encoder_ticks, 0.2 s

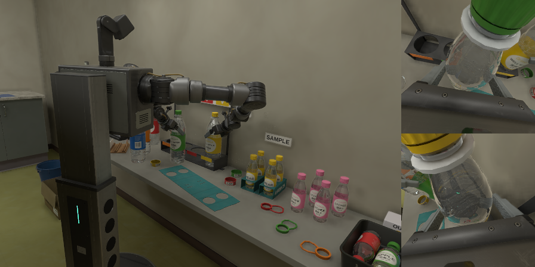R joints 91 68 -122 103 -8 12 -107, 565 -336 201, 49 65 -59, 80 -60 0, 107. L joints 97 -13 -118 103 -60 -48 1, 524 -108 201, 69 -29 -67, -40 -92 0, 92. Torso joints 779. Base. Camera -902 -776 629, 91 33 -27, 35 -94 4
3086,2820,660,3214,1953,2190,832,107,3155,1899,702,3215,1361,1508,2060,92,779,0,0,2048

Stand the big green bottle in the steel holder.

3126,2854,664,3244,1905,2195,832,107,3170,1900,716,3228,1341,1516,2077,79,779,0,0,2048
